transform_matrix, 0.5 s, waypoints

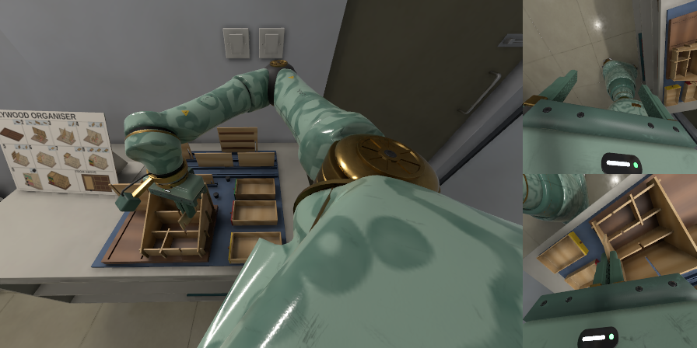R 379 -191 168, 0 4 -100, 98 18 1, 3. L 402 219 361, 0 0 -100, 0 -100 0, 110. Base. Head -62 46. Camera 109 -71 543, 33 -61 -72, -88 -48 0
right matrix: -0.183 0.983 -0.001 0.379 0.982 0.183 0.039 -0.191 0.039 0.006 -0.999 0.168; gripper: 0.003
left matrix: 1.000 0.000 -0.003 0.402 0.000 -1.000 0.001 0.219 -0.003 -0.001 -1.000 0.361; gripper: 0.110
base: 0.000 0.000 0.000
head: -1.075 0.800

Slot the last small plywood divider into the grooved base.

right matrix: -0.472 0.882 0.001 0.399 0.881 0.472 0.006 -0.150 0.005 0.004 -1.000 0.113; gripper: 0.000
left matrix: 1.000 0.000 -0.003 0.402 0.000 -1.000 0.000 0.219 -0.003 0.000 -1.000 0.361
